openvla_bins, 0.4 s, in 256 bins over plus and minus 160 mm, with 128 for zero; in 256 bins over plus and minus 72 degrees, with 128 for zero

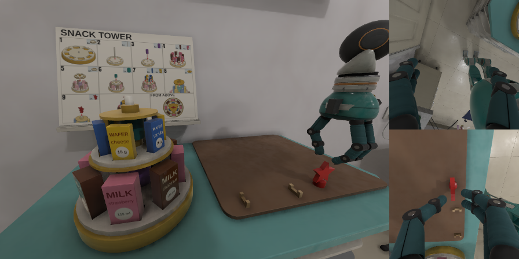R 335 59 321, 1 95 30, 21 29 -93, 26, tips 0 -22 146, 12 21 146, -12 21 146. L -384 -23 -124, 0 95 31, 82 -18 54, 126, tips 0 75 145, 12 -74 147, -12 -74 147. Base. Head -35 18. Camera 263, 0 -95 -31

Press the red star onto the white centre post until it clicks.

130 154 139 128 129 129 37 128 131 128 128 126 128 128 125 128 128 128 128 128 128 128 255 128 128 128 128 128 128 128 128 128 128 128 128 128 128
